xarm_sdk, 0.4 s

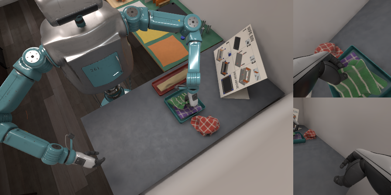R 498 -237 922, -9 42 -90, 92 38 9, 17, tips 15 24 124, 15 69 125, 7 43 74. L 469 353 850, -36 1 -93, -93 2 36, 0, tips 15 -41 123, 22 -56 125, 4 -56 125. Base. Camera 719 -42 1781, -40 19 -90, 52 86 -5
right.set_servo_cartesian([497.8, -237.0, 921.8, 174.4, -24.9, 114.7])
right.set_gripper_position(150)
right.move_thumb(15.0, 24.3, 124.2)
right.move_index(15.4, 69.5, 125.3)
right.move_middle(6.6, 43.1, 74.0)
left.set_servo_cartesian([468.7, 353.5, 849.8, 158.9, -0.1, -91.1])
left.set_gripper_position(4)
left.move_thumb(15.3, -40.9, 123.0)
left.move_index(21.7, -56.4, 124.7)
left.move_middle(4.3, -56.3, 124.8)
base.move(0.0, 0.0, 0.0)

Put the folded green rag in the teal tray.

right.set_servo_cartesian([498.0, -236.9, 921.7, 174.4, -24.9, 114.7])
right.move_thumb(15.7, 23.7, 124.2)
right.move_index(15.3, 69.6, 125.3)
left.set_servo_cartesian([494.2, 352.7, 837.8, 159.5, -0.1, -90.7])
left.set_gripper_position(0)
left.move_thumb(18.2, -62.1, 113.6)
left.move_index(19.8, -42.2, 118.6)
left.move_middle(4.6, -48.5, 121.4)
base.move(-0.1, 0.0, 0.0)
